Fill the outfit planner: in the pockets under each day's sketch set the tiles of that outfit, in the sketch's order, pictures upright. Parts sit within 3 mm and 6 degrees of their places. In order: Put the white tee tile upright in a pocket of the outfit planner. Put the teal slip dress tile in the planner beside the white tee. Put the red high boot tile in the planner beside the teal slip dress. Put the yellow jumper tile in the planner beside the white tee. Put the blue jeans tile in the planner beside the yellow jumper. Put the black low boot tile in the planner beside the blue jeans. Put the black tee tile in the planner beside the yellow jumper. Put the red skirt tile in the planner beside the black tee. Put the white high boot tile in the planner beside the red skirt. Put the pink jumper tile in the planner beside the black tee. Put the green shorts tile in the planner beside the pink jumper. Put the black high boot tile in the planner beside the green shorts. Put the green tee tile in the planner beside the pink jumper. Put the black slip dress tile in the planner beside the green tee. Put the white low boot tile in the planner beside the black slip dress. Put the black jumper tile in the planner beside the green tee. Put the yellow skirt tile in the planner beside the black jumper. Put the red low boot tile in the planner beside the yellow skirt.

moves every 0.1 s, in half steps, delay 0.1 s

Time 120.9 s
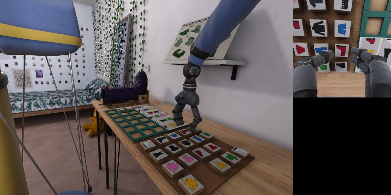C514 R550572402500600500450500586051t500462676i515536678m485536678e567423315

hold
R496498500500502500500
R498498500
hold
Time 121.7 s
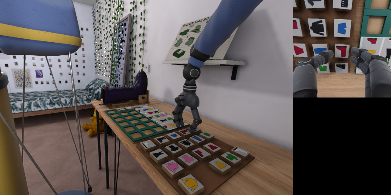C514 R550574402500600500450500587051t500462676i515536678m485536678e567424316

R498522500
R498518500
R498512500
hold
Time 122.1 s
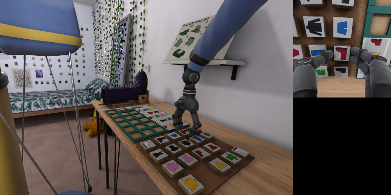C514 R550579402499600499450500586051t500462676i515536678m485536678e567427318

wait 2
Rt500504500i500496500m500496500
hold
Rt500504500i500496500m500496500
Ri500498500m500498500
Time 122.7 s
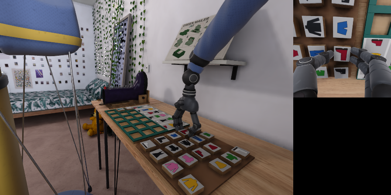C514 R550579402500600499450500586046t500465676i515534678m485534678e567427318

Rt500511497i500492498m500492498
Rt500519494i500486496m500486496
R496492500t500521494i500484496m500484496
R496478500t500521494i500483496m500483496
R488462507
R471448517e504480504
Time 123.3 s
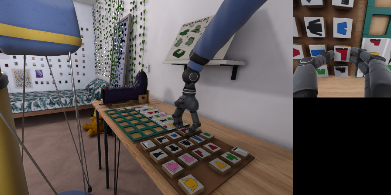C514 R549575403500600499450500586044t500466676i515533678m485533678e567425317

R448452535e509486528
R422468550e513502555
R409484558500498500500e514512575
R405492561e512520584
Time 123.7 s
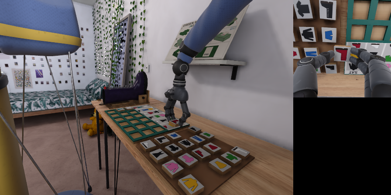C514 R534568412500600500449500586044t500466676i515533678m485533678e570425328

R405496559e508524590
R405498559e505526598
R403498559e501528600
R403498561e497530602
